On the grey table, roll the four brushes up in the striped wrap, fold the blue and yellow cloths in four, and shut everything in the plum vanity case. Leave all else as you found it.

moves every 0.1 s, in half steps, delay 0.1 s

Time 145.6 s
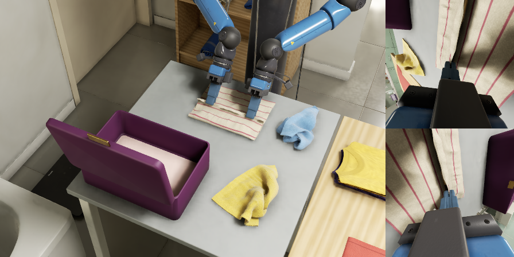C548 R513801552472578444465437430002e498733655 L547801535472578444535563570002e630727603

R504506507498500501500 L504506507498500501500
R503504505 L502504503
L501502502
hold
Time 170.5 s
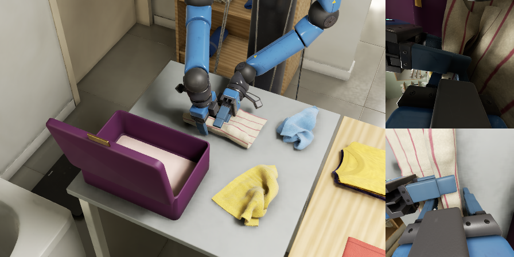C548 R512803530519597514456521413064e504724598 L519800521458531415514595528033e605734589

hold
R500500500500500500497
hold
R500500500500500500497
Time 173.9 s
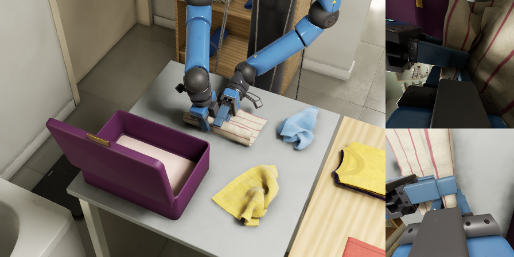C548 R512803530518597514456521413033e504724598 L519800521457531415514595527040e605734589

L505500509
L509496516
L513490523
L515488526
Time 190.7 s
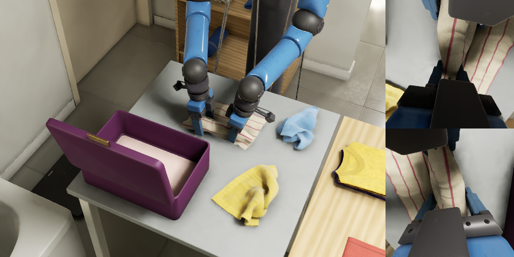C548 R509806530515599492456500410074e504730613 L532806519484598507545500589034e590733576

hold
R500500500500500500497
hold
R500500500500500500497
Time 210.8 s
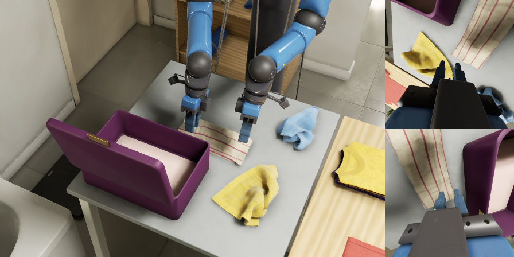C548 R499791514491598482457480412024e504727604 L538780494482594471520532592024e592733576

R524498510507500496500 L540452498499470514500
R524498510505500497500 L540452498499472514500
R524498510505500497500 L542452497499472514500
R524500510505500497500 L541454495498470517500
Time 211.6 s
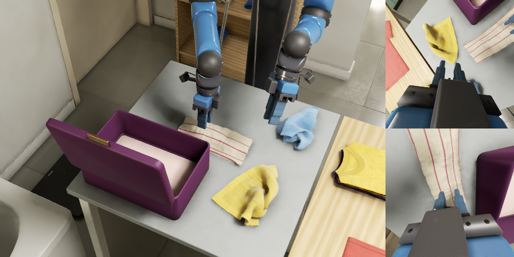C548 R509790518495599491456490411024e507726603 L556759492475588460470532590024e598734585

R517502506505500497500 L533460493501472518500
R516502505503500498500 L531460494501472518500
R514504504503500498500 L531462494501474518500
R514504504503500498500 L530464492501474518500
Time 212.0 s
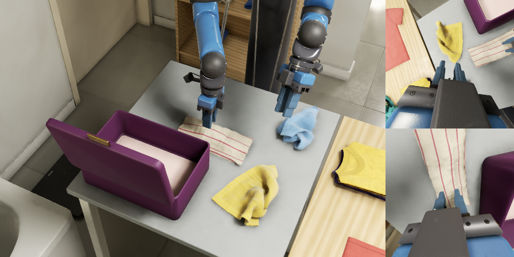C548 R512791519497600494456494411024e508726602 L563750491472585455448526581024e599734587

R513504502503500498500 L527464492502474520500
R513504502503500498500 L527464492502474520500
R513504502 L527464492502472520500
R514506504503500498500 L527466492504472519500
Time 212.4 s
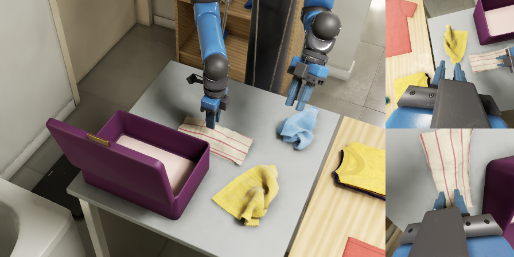C548 R515792520499600497456497410024e509725601 L570742489469581450429515569024e599734587

R514506504 L527466492504474519500
R513504502502500499500 L524468494501478518500
R510502501502500499500 L520474495501480513500
R507502501502500499500 L516480496500486509500
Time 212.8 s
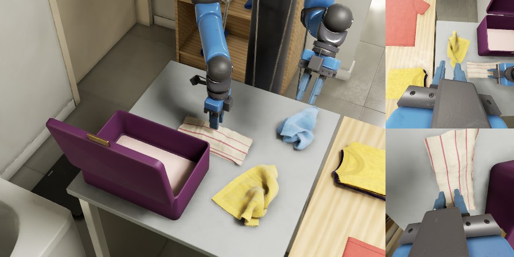C548 R518793520500600499456499410024e509725600 L575735487468578446416504555024e599734585

R504502500502500499500 L510488497501492506500
L504494500
hold
hold
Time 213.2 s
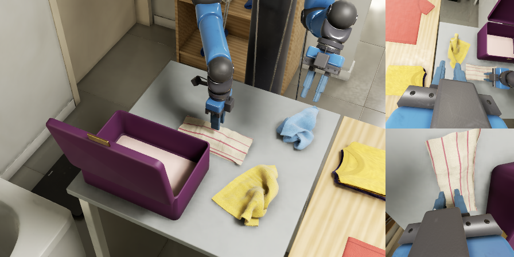C548 R519794520500600500456500410024e510724599 L577733487468577445413500550024e599734584

R499502503500500500540
R498508501500500500540 L500500500
R500516500500500500540
R500522500500500500540
R500526500500500500540
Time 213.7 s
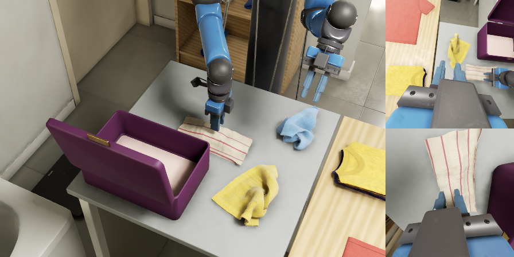C548 R519796521500600500456500410030e510724599 L577733487468577445413500550024e599734584

R499526498500500500540
R500526500500500500530
R500526500
R500524500
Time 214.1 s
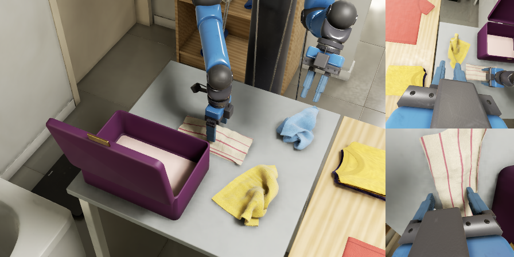C548 R519802520500600500456500410087e510723597 L577733487468577445413500550024e599734584

R500520500
R500514500
R500508500
hold
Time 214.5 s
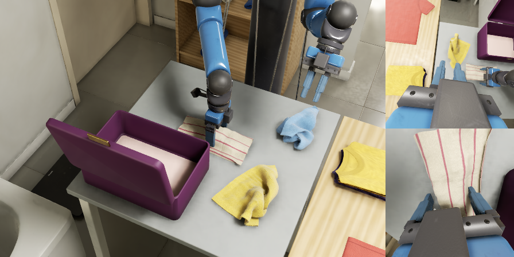C548 R519806520500600500456500410088e510722596 L577733487468577445413500550024e599734584

hold
R500500500
hold
R500500500500500500497
hold
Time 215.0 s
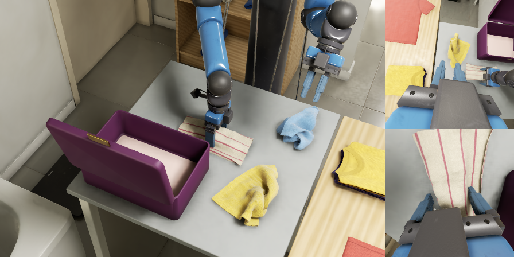C548 R519807520500600500456500410088e510722595 L577733487468577445413500550024e599734584

hold
hold
R500498500500500500497
hold
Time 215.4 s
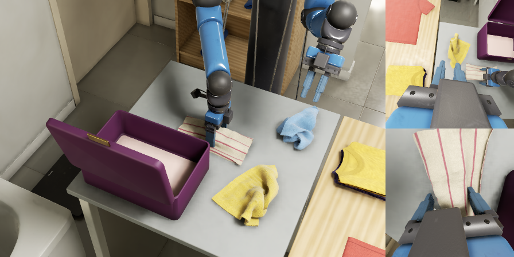C548 R519807520500600500456500410085e510722595 L577733487468577445413500550024e599734584

R500500500500500500497
hold
R500500500500500500497
hold
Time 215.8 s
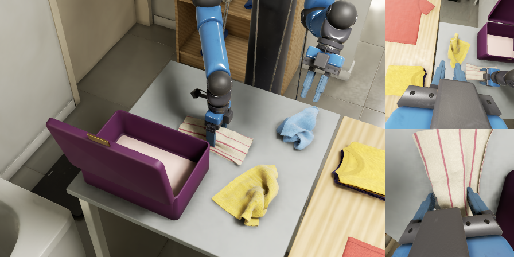C548 R518807520500600500456500410080e510722595 L577733487468577445413500550024e599734584

R501498502500500500497
hold
R500500500500500500497
hold
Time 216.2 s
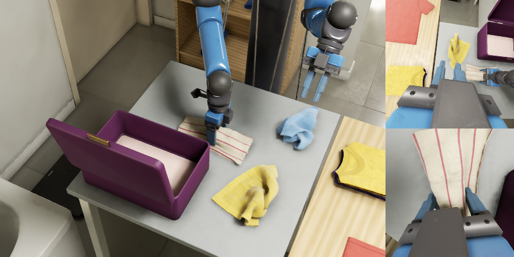C548 R519807520500600500456500410074e510722596 L577733487468577445413500550024e599734584

R500500500500500500497
hold
R500500500500500500497
hold
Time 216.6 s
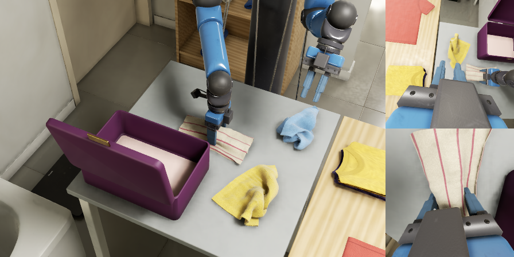C548 R519807520500600500456500410068e510722595 L577733487468577445413500550024e599734584

R500498500500500500497
hold
R501500502500500500497
hold
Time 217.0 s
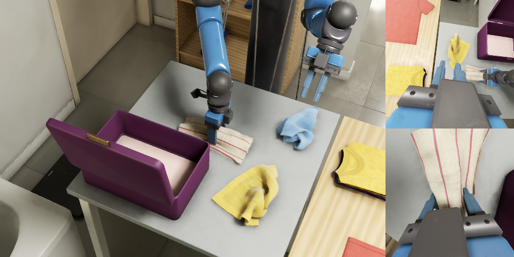C548 R519807520500600500456500410062e510722595 L577733487468577445413500550024e599734584

R500500500500500500497
hold
R500498500500500500497
hold
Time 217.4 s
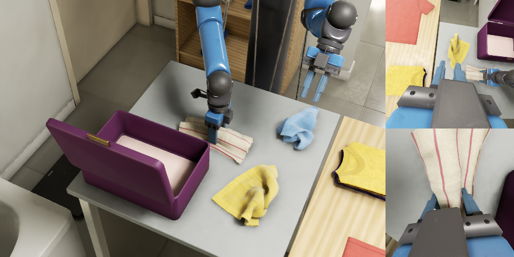C548 R519807520500600500456500410056e510722595 L577733487468577445413500550024e599734584

R500500500500500500497
hold
R500500500500500500497
hold
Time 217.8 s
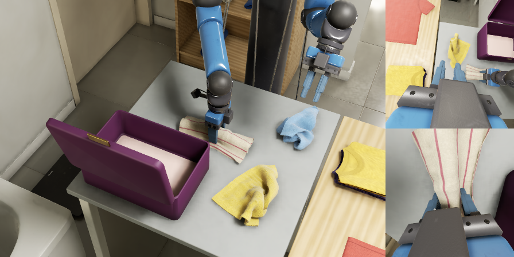C548 R519807520500600500456500410051e510722595 L577733487468577445413500550024e599734584

R500498500500500500497
hold
R500500500500500500497
hold
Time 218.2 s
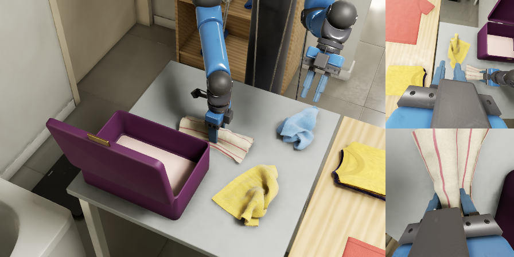C548 R519807520500600500456500410048e510722595 L577733487468577445413500550024e599734584

hold
hold
hold
hold
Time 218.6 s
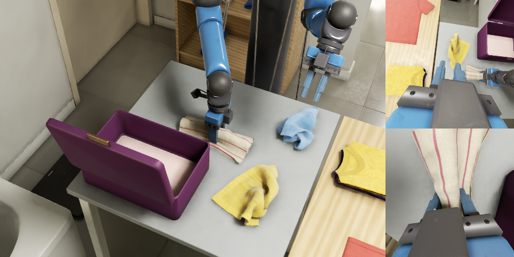C548 R519807520500600500456500410048e510722595 L577733487468577445413500550024e599734584

hold
hold
hold
hold
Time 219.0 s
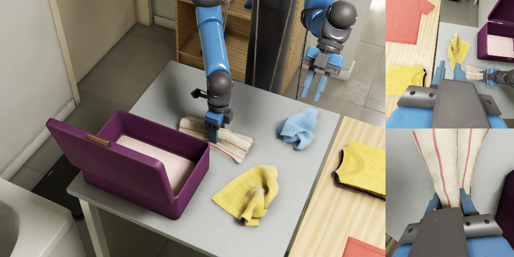C548 R519807520500600500456500410048e510722595 L577733487468577445413500550024e599734584

hold
hold
hold
hold
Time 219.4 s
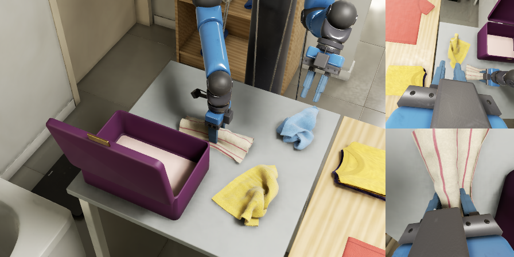C548 R519807520500600500456500410048e510722595 L577733487468577445413500550024e599734584

hold
hold
hold
hold
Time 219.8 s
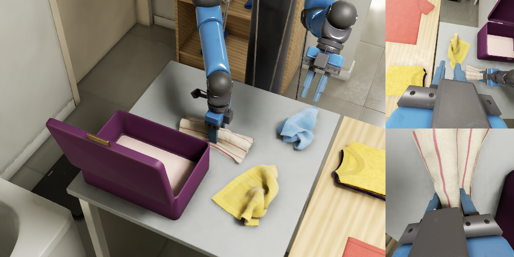C548 R519807520500600500456500410048e510722595 L577733487468577445413500550024e599734584

R500498500
R500496500
R501494502498500501500
R499490503
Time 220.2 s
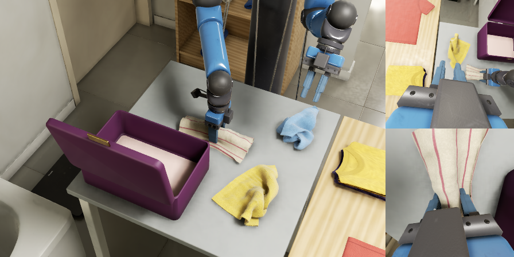C548 R519806520500600500456500410048e510722595 L577733487468577445413500550024e599734584

R499488503
R500484500498500501497
R500482500498500501497
R500480500498500501500
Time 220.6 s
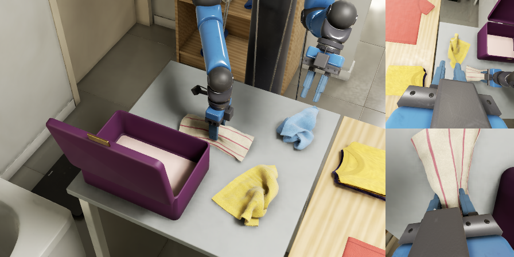C548 R519803520499600499456499410045e510723597 L577733487468577445413500550024e599734584

R500480500
R500480500498500501497
R500480500497500502500
R500480500498500501497
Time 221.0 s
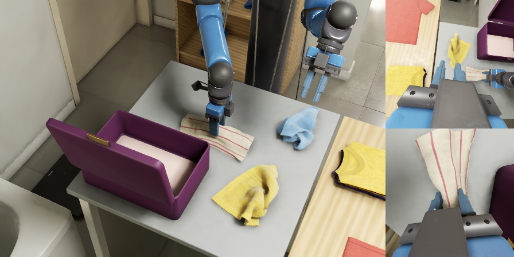C548 R519799520498600497456497410040e510724599 L577733487468577445413500550024e599734584

R500484500
R500494500500500500497
hold
R500500500500500500497
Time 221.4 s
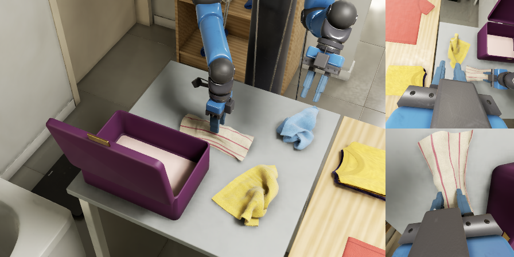C548 R519796520498600497456496410034e510725601 L577733487468577445413500550024e599734584

hold
R500498500500500500497
hold
R500500500500500500497
